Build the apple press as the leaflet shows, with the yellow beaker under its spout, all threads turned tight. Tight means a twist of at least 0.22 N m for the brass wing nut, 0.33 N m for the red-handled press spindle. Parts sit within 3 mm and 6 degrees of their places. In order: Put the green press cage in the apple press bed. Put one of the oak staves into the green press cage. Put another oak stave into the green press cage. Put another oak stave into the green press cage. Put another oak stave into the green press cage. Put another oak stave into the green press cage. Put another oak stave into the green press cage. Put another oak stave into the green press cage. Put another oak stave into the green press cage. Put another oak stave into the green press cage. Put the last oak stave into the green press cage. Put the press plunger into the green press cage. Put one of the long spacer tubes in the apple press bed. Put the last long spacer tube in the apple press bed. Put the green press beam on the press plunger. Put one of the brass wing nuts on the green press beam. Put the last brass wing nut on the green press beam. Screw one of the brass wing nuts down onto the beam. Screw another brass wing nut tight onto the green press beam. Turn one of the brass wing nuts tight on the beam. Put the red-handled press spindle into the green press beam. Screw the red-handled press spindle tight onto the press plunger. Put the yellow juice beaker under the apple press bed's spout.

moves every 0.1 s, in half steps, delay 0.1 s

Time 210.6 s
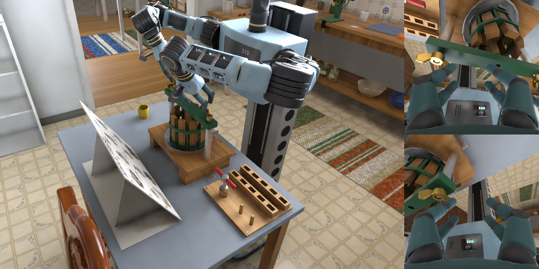C536 R478621509550587501497500600049t519467631i519533631m481533631r481467631e451585584 L501621457531587538422500562050t519533631i519467631m481467631r481533631e551576398

R493500418 L556500437i500500501e568508473
R457500435t500498501 L520500423i500498501
R431502464t500496500 L482502423i500495501
R423502505t500496500 L448502444i500494501
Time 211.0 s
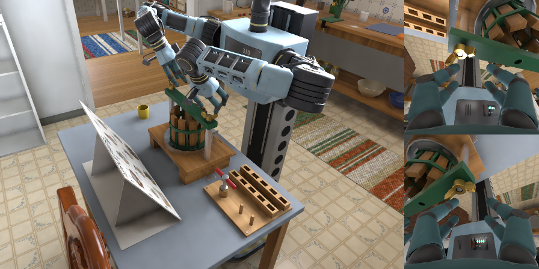C536 R480621499550587502496500600047t518470631i519533631m481533631r481467631e447583573 L510621451530587539422499562045t519533631i519472630m481467631r481533631e561576394

R432502543t500496500 L423500478i500494501
R461502570 L423500518
R499500583 L439498556i500499500
R538500574 L474500576
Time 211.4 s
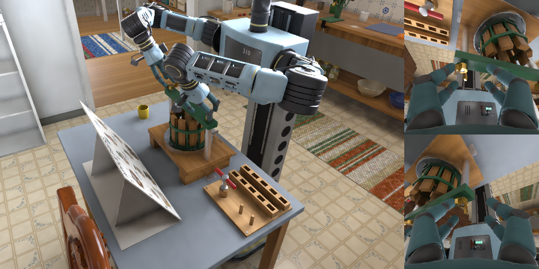C536 R470621501550586502496500600052t518464631i519533631m481533631r481467631e448584576 L501621445531586539422500562053t519533631i519464632m481467631r481533631e555577396

R568498547t501503500 L514500582i500503499e479488514
R580498510 L549500566i500505499e512488499
R577498470t500505499e488486467 L575500537i500507500
R554500440e479480437 L581500495i500505500
